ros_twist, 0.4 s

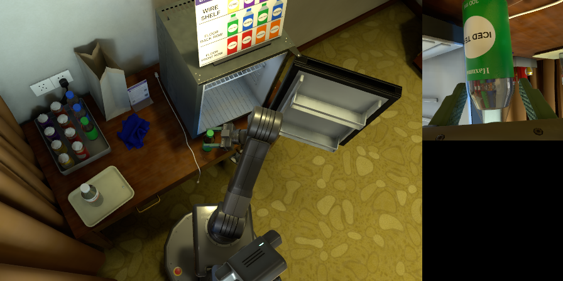R 444 52 880, 18 89 -43, -98 20 0, 65. Base. Camera -166 204 2343, 38 -10 -92, -6 -99 9

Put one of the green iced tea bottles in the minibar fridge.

twist: {linear: {x: -0.003, y: -0.001, z: -0.055}, angular: {x: 0.19, y: -0.03, z: 0.38}}
gripper: {position: 0.065}
cmd_vel: {linear: {x: 0.000, y: 0.000}, angular: {z: 0.000}}
